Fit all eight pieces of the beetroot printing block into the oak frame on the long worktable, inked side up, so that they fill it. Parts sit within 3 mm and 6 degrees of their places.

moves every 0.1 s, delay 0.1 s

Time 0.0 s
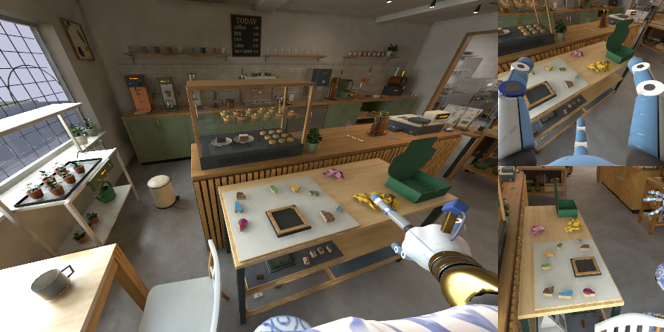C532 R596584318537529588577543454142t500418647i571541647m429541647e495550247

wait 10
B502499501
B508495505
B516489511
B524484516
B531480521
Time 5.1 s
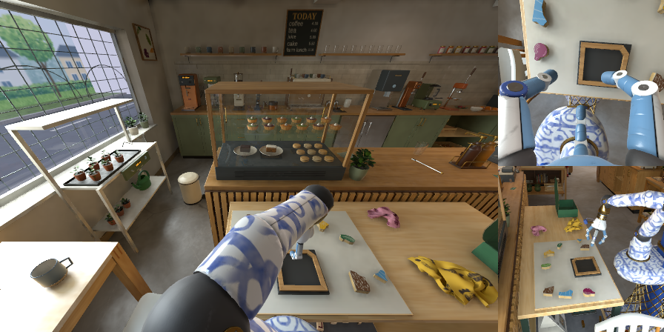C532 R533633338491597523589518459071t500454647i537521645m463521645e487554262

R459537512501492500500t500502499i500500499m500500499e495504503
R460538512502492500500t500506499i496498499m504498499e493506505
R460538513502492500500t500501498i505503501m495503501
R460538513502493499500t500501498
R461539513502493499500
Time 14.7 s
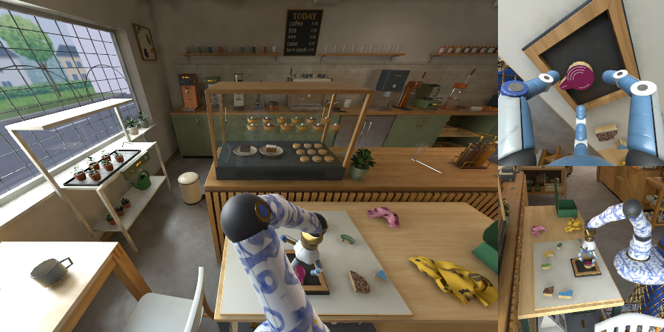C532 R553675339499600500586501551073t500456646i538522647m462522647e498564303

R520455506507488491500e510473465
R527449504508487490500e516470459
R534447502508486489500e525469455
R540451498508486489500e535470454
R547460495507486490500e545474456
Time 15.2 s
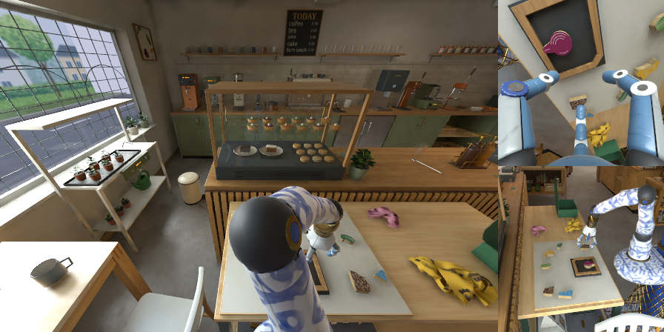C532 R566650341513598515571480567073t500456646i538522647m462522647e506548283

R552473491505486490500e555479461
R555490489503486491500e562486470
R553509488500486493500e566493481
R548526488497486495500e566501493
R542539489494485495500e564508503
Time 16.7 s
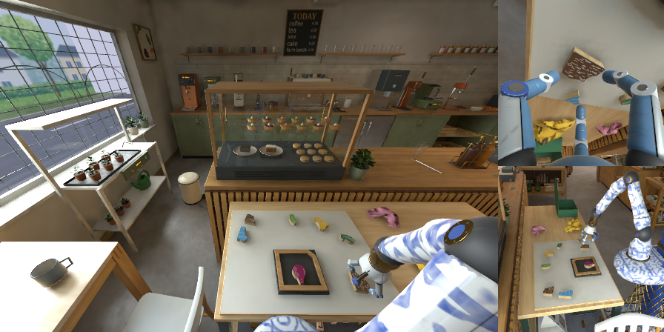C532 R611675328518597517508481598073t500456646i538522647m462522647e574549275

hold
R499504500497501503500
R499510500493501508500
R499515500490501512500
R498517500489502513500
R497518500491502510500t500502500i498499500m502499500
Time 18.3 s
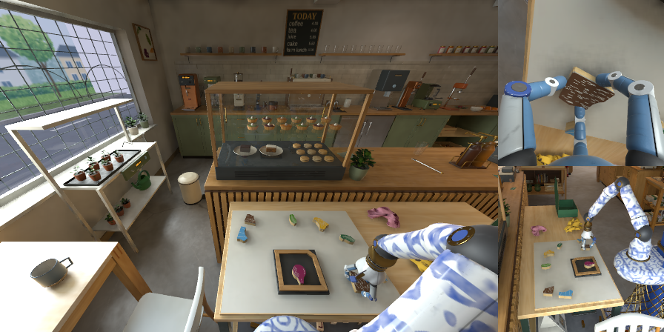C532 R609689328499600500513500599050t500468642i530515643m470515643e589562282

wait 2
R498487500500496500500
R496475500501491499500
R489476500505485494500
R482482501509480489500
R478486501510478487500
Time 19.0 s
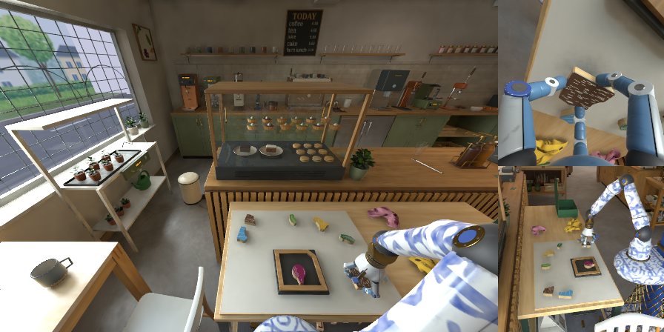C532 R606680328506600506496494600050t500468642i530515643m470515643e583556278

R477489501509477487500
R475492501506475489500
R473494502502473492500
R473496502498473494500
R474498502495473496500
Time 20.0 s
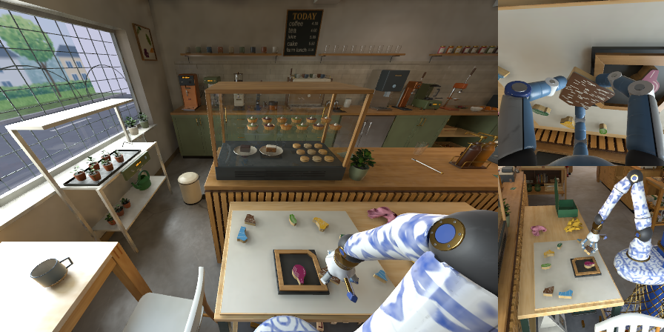C532 R580675330511598519415500553050t500468642i530515643m470515643e565545274

R475501504488474504500e525513506
R476502504490477504500
R478504503493481503500
R484507502496486502500
R488509501498490501500
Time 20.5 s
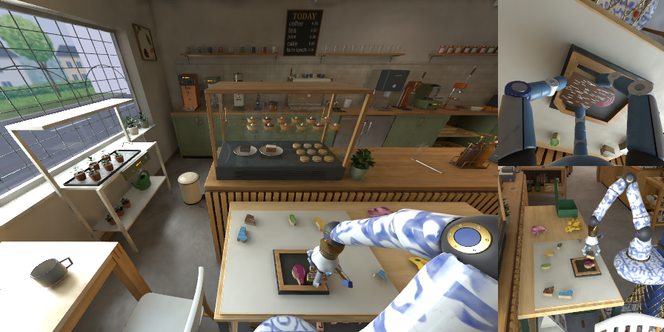C532 R567676331501600503401500511050t500468642i530515643m470516643e576551277

R494506500500495500500
R498502500500498500500i486497495
hold
Rm514496496
Ri487496496
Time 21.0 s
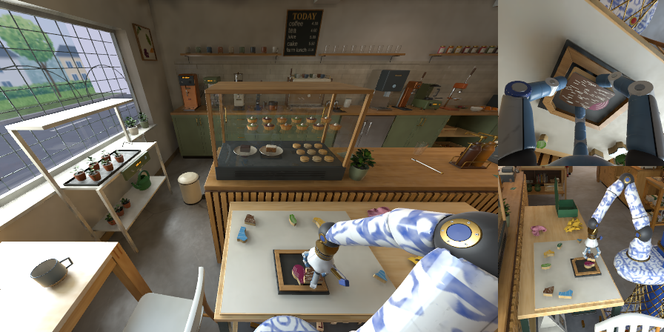C532 R563678332500600501400500500050t500469642i530516643m470516643e578553281

R501502500500500498500
R501504501499500496500
R500505502499499495500
R501504502499499496500
R501502501t500504499
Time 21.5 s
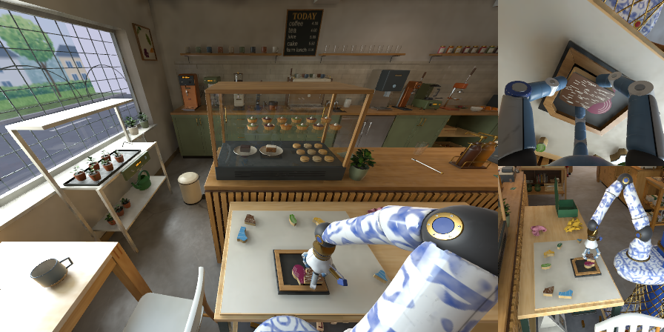C532 R564680332505600500400505500050t500469642i530516643m470516643e576553284

R500501501
R500502500
R500503500m514497495
R500504500
R499504501
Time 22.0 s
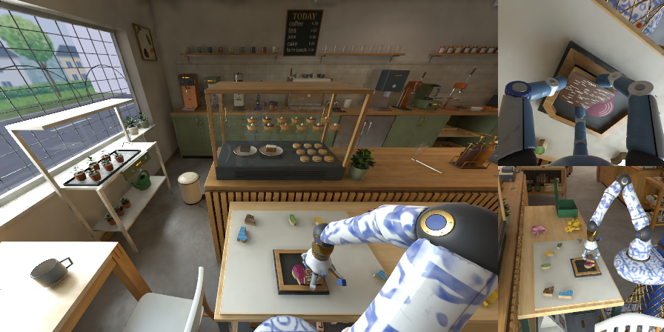C532 R564682332506600499400506499050t500469642i530516643m470516643e576554286

R498504501
R498504501
R499504501
R500504500
R501504499i486497496
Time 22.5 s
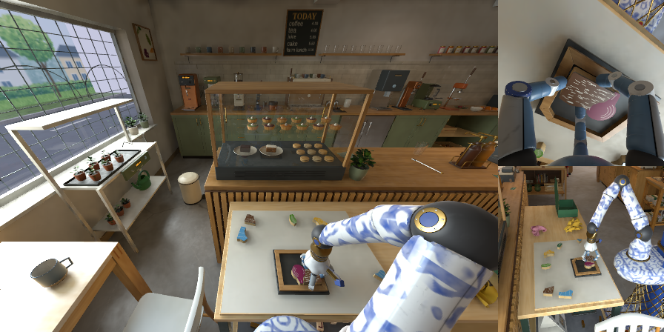C532 R564684333506600499400506499050t500469642i530516643m470516643e577555288

R501504499
R501503499
hold
R500500500
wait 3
Rm515497496
hold
hold
R501499499500500503500
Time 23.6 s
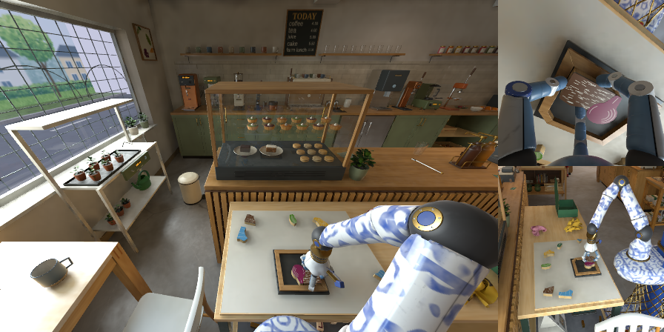C532 R564685332506600499400506499050t500469642i530516643m470516643e577556289

R502499499500500506500
R502499498
R502500498m515497495
R499500500
R499499500
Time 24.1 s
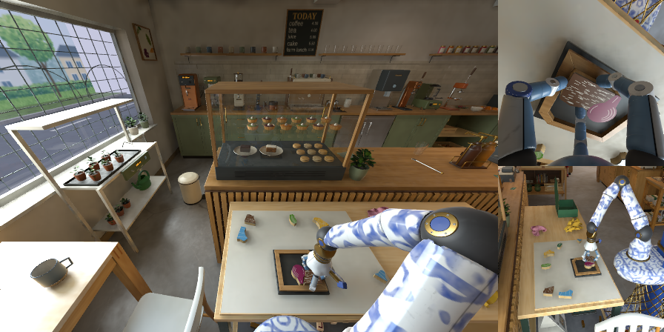C532 R564685332501600499400501499050t500469642i529517643m469516643e580557287

hold
hold
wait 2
R500498500t500503499i488496496m513496496
R500496499t500501499i494498498m506499498
Rt500500501i500500501m500500501
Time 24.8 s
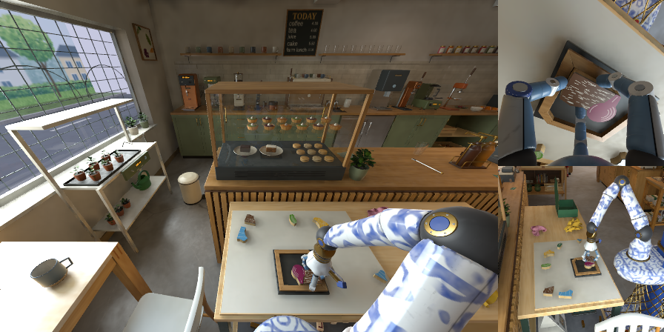C532 R564685332501600499400501499050t500469642i530517643m469516643e580557287

Rt500499502i501501502m499501502
Rt500499503i501501503m499501503
Rt500498503i502501503
Rt500498502m500501502
R501498501500501500500t500493497i503502496m496504500
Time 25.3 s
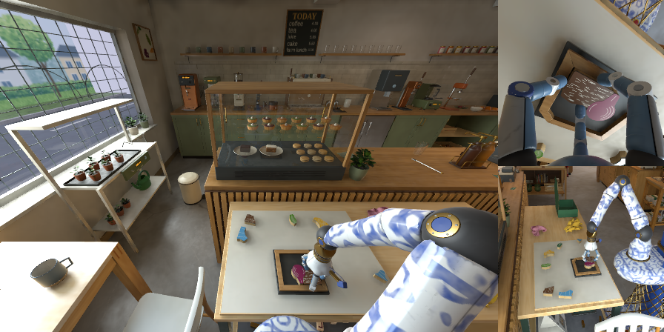C532 R564684332501600499400501499056t500467645i532518646m466518646e580556286

R506491504502507500500t500495495i501501494
R511484508505513499500t500497495
R517485513511518497500t500502494i498499494m498501500
R521489517516520496500t500503499i498499500m503498499
R524493519517522496500t500505500i494497500m510494498
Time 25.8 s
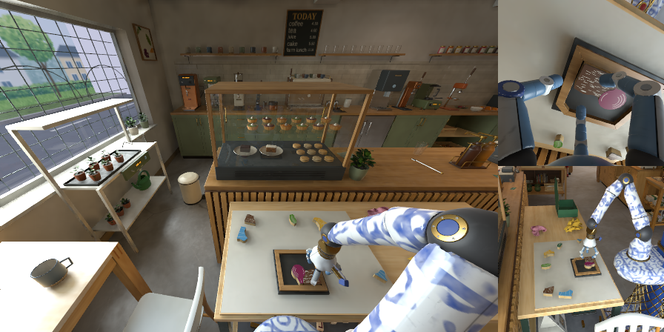C532 R568680335502600505401502513064t500462640i533519641m463521646e576552282

R525497519516524497500t500500499i499500498m504498494
R527498521513526500500t500500497
R528498523509528503500m499501495
R529499523506529505500t500500501i499500500m501500500
R529499522504529506500t500504501i493496498m507496499
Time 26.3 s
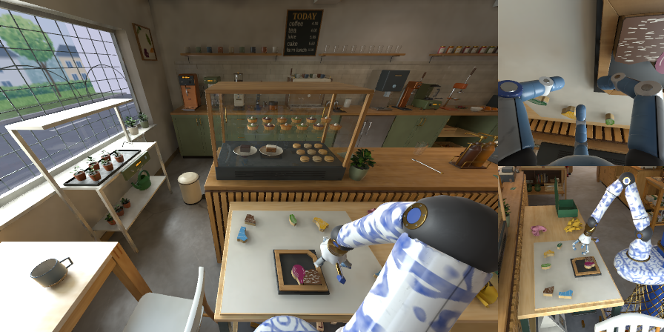C532 R584677348515595527421495561055t500465637i530518637m468518640e568550286

R529499522505529507500t500499500i501500500m500500499
R529499523505529507500t500502500i496497498m504497497
R528499523505529507500t500497499i504502500m497502498
R527500522505528507500t500499499m498501498e514514510
R528500522505528507500e514515511
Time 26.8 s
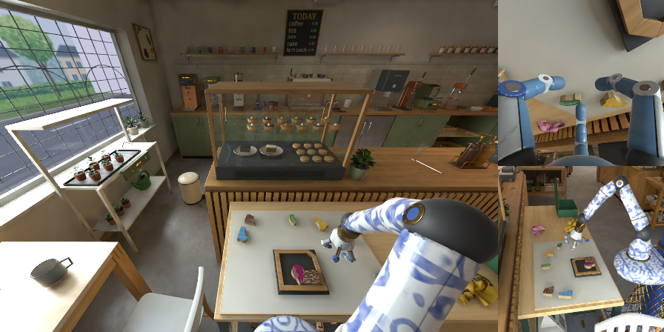C532 R599677360516595526467481592049t500466637i527516636m472516638e576557291

R530499523505529507500e512516512
R530499525505528507500e511517514
R530500524505527507500e511519515
R529502523504525506500e511519515
R526504521504522505500e510520515
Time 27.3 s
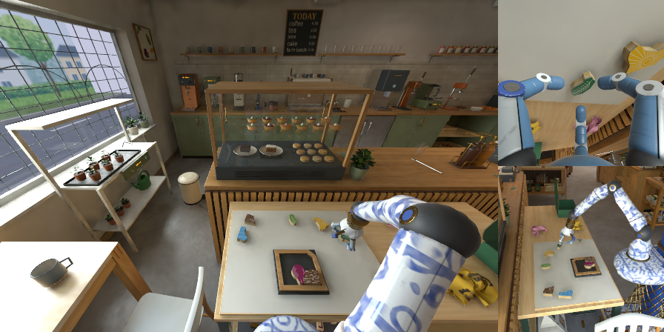C532 R615677373516596524521473594054t500465636i530517636m469518636e584566298

R520508516504517503500e507517513
R513510510503512502500
R507506505502507501500
hold
R500500500
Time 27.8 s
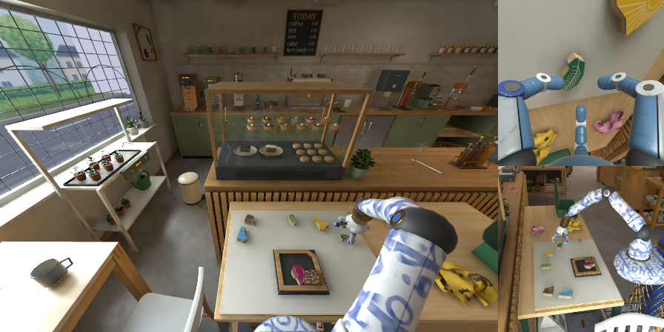C532 R625681380516596524549471582054t500465636i530517636m469518636e588575304

hold
hold
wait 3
R499500499
hold
hold
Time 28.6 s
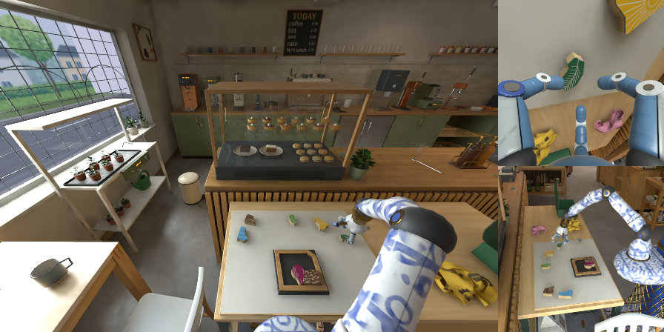C532 R625682380517596524549471582054t500465636i530517636m469518636e587575304

hold
R501502500495500503500
R501505500491500506500
R500506501489501508500
R499506500489501508500
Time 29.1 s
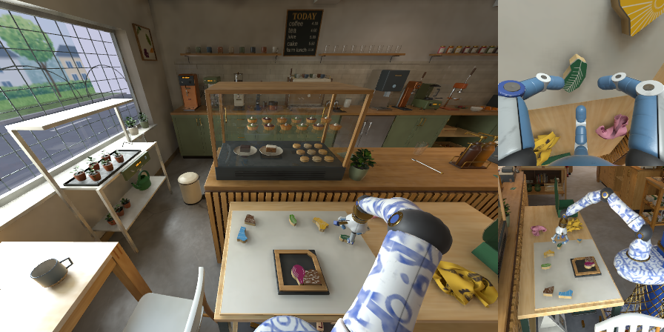C532 R625683380511598516551481584054t500465636i530517636m469518636e589578305

R499506500489501507500
R500507500490501507500
R500512500494500504500
R500516500t500502499i498499497m503499497
R499513500500500500500t500505496i496498496m505497496
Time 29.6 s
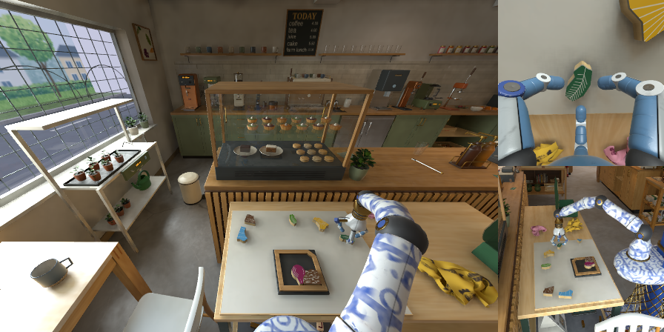C532 R624688379500600500553500585054t500465636i530517636m469518636e592591312

R500507500i496498497
Ri496498499m504498499
hold
Rt500501500i495497500m504498500
Rt500502500m505497500
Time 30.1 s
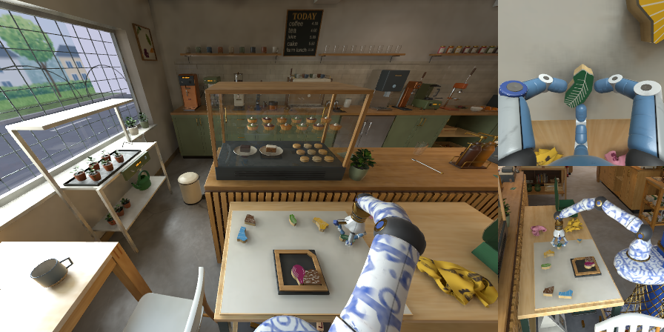C532 R624691379500600500553500585043t500470632i525515633m475515633e592593313

Ri495497500
Rt500502500i495497500m505497500
Rt500505500i495497500m505497500
Rt500502500i498499499m502499499
Rt500505498i494496496m506496496
Rt500508495i490494492m510493492
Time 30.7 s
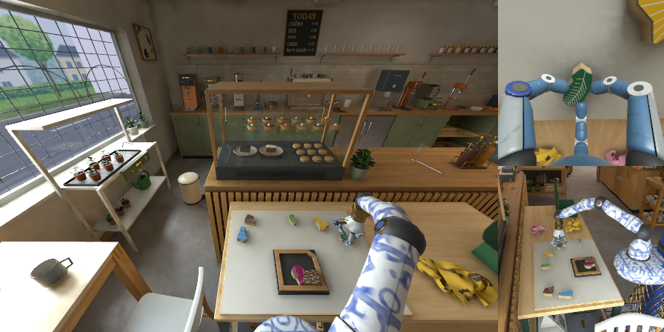C532 R624691379500600500553500585033t500473633i520512634m480512634e592593313

Rt500509495i489493492m511492492
hold
Ri491492494
Ri492492494m508492494
Ri495492496m506491494
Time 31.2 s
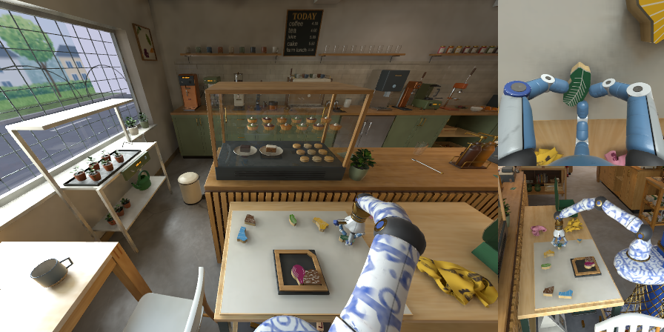C532 R624691379500600500553500585029t500472633i515512631m484513632e592593313

R499498500500499500500t500508496i499494498m502492496
R497485499500496500500t500507496i501494499m501492497
R494472498501491499500t500508496
R487472496507485494500t500509496m500492498
R480478492513481489500m501492497
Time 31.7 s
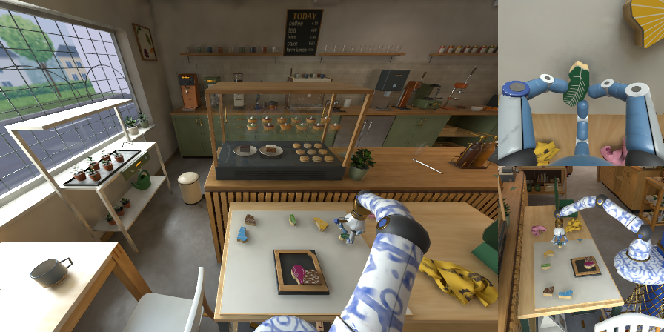C532 R623687379500600500549500587028t500471632i515511631m485512631e591588311

R473482489515479486500t500511495i499493498m502491496
R470486488514478487500t500512494i498493497m503490495
R466491488508475489500i497492497m504490495e481469479
R465494487502473491500t500511494e484478485
R464497488498472492500m503489495e486484489
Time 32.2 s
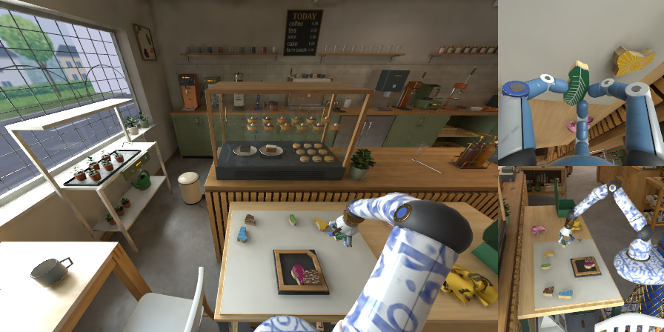C532 R609676375518594528504471596029t500471633i515511631m484512631e580563298

R464498488495471493500e489488492
R465500488494471493500e491491493
R465500489495471494500e492492494
R465500488495471494500i499493497e492492494
R466500488495471493500e492493494
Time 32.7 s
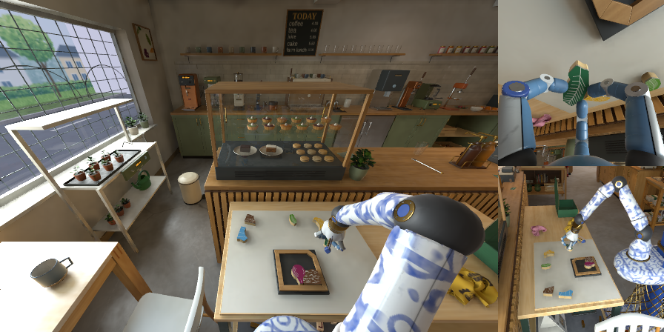C532 R589674368515594531449480584029t500471633i515510631m484511631e573556293

R466501489496471493500e493494495
R465500489496471493500
R464500488496471494500i499492498m502489496
R464500488496471494500
R465501488493472496500
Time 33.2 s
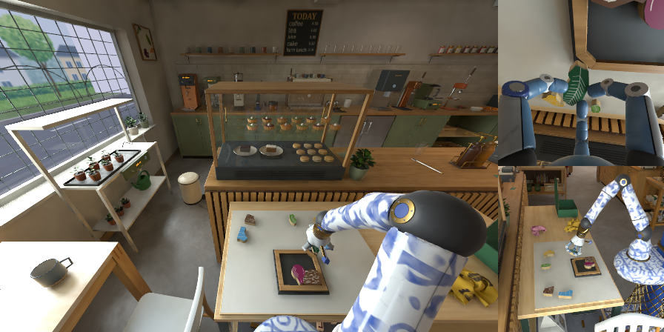C532 R570674362510594531410495544029t500471633i515510631m484511631e568552290

R465501489490473497500t500511494i501493498m501491497
R467501490485475499500i500493497m502491496
R469502491482477501500t500512494i499492497m503490496
R471504492482479502500
R474507493485482501500t500512493
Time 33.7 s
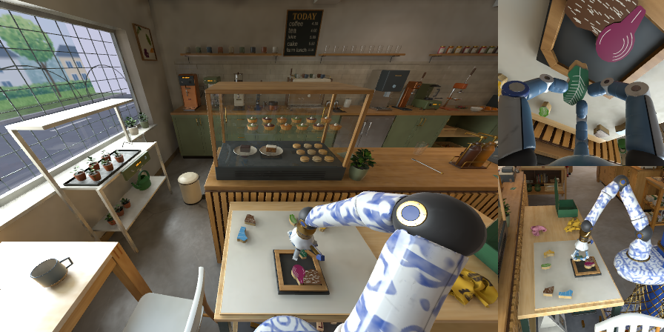C532 R551675355502599514400503495029t500471633i516510632m483511632e572555293

R481511495491487501500t500511494i500494498m502492496
R488514497496491501500t500509495i501495498m501493497
R495510498498495501500
Rt500510495
hold
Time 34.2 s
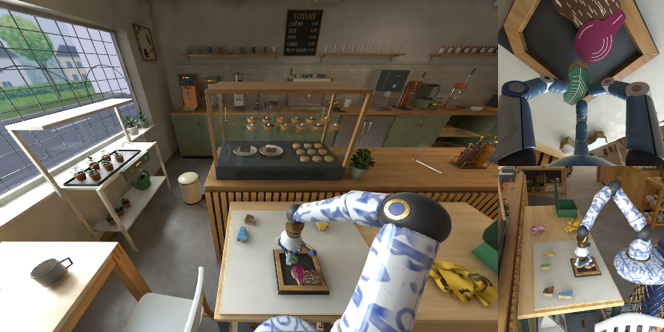C532 R542680352499600498404499472030t500471632i517510632m483511632e575563302

hold
R500500500500502501500
R501500500501504504500
R501501500501505505500e511505496
R500503500
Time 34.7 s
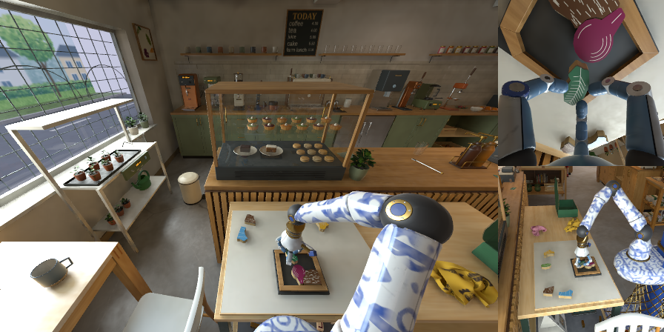C532 R542680352497600499403496475031t500471632i518510632m483511632e577563301

R500505500
R500505499
R500504498
R500504498
R500504499
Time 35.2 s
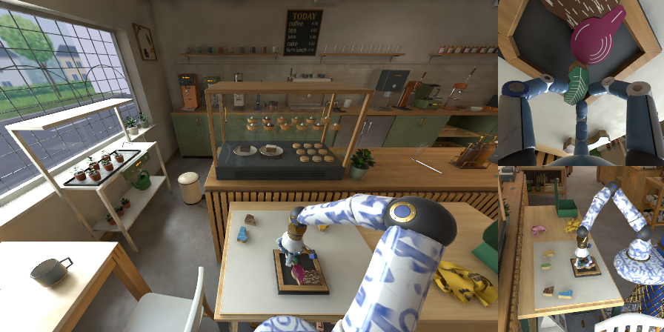C532 R542683352494600499403494478031t500471632i518510632m483511632e579565302

R500504499
R500504500
R500504500
R501504500
R500504500
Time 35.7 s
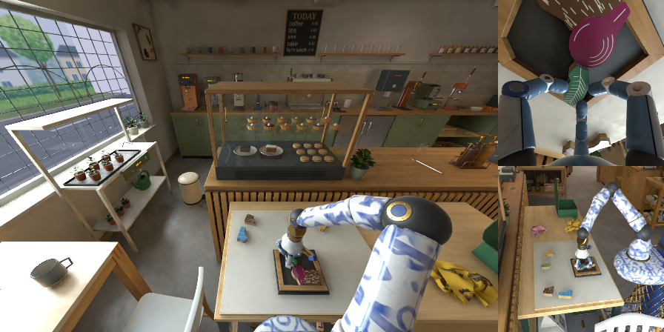C532 R542685352494600499403494478031t500471632i518510632m483511632e579566303

R500503500
hold
hold
R500500500t500508496i499496499m502496498
Rt500503499i500499500m500498500
Rt500499501i501500500m499500500
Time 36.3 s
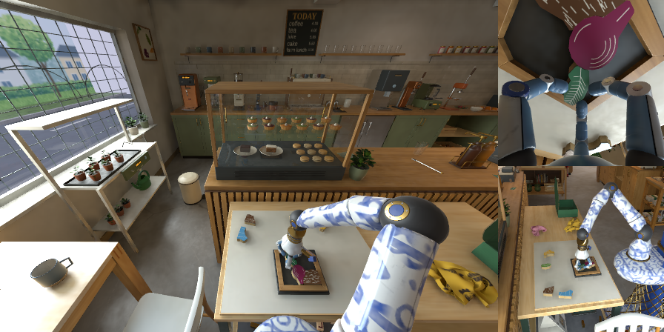C532 R542686352494600499403494478031t500471632i518510632m483511632e579567304

Ri501501500m498500500
Rt500498503i502501500m498501500
Ri503501500m498501500
Rm498501500
Rt500499500i504502500m496502500
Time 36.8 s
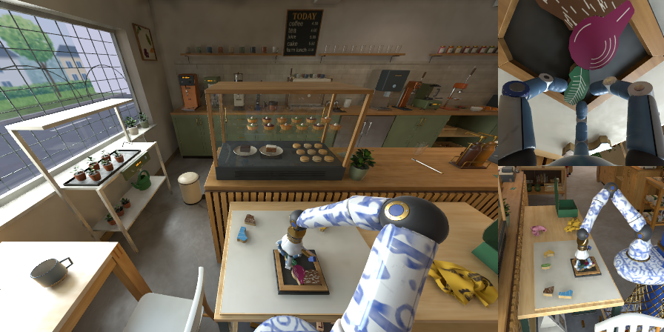C532 R542686352494600499403494478034t500470634i519511632m481512633e579567304

Rt500498499i506504500m493503500
Rt500499499
R499498501t500499499i505503500m495502500
R495488503t500496504i506503505m494503505
R489478506503499500500t500497503
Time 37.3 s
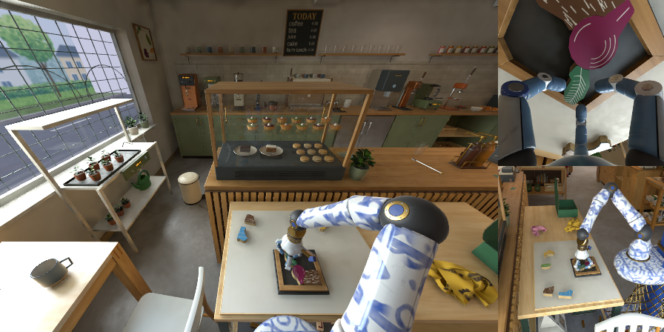C532 R542686352494600499403494478046t500468634i526515632m474515633e579567304

R475478512510498499500m497502503
R461485520517498499500
R453492524518498501500
R452497524516498502500
R452499524510497503500e471502518
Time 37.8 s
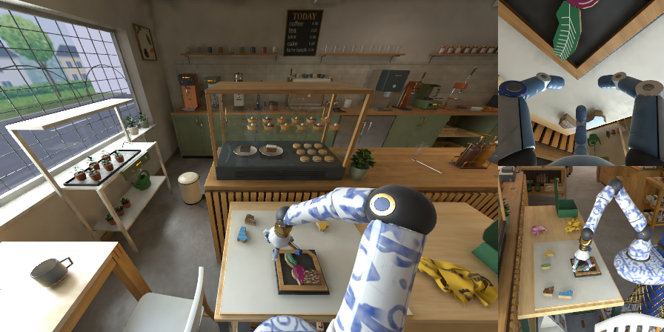C532 R527677361495598519403500474055t500465637i531518637m469518637e565558303

R451499525504497503500e482513524
R454500526501497502500e484519527
R454501526500497501500
R460502522499498500500
R466504518
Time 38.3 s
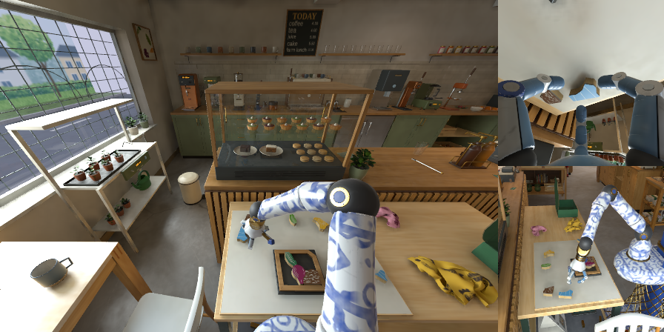C532 R503677373491596527405499470055t500465637i531518637m469518637e553565316

R476508513500499500500
R484510509501499500500
R492507505
hold
hold
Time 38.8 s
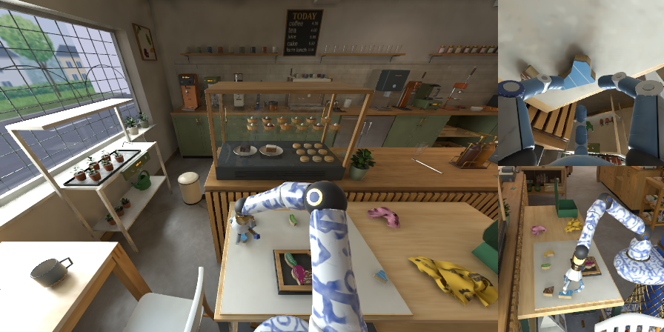C532 R489681381491596525405499467055t500465637i531518637m469518637e546572324

hold
R501503501493501498500
R502507502485503495500
R501510503482504494500
R500510502484503494500
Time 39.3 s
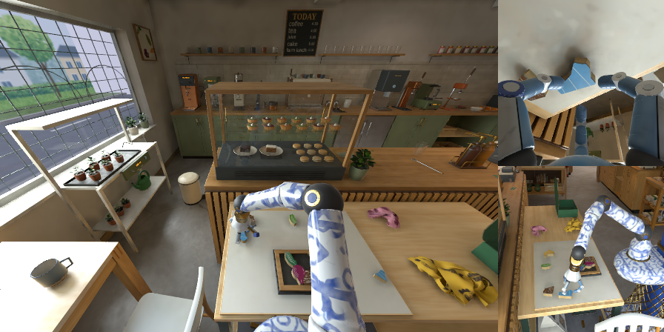C532 R489683382494599515405499470055t500465637i531518637m469518637e545577327

R500511500490502496500
R500512500t500501498i497499497m502498497
R500509500t500505496i496498496m504497496
R500506500t500504496i496498496m504497496
Ri496498498m504498499
